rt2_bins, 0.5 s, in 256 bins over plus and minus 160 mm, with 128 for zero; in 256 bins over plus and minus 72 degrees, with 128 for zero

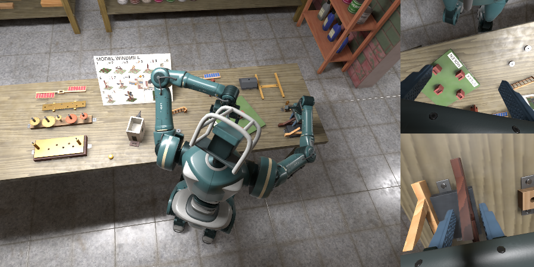R 572 -378 51, -1 0 -100, 90 43 -1, 40. L 271 25 327, 0 0 -100, 0 100 0, 110. Base. Camera -432 19 1472, 46 7 -88, 28 -96 7

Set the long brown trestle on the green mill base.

0 128 129 116 128 128 128 163 128 128 128 128 128 128 0 128 128 128
